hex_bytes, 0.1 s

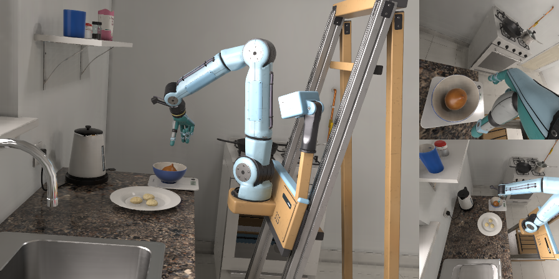R -94 391 1800, -2 100 -3, 42 4 91, 96, tips 15 -12 123, 24 104 125, 6 106 126, -10 40 66, -21 39 60. Camera 600, 2 20 98, 100 -9 0

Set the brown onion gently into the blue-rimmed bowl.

7F87F57F7800800800000800800800800800800800800800800800800800800800
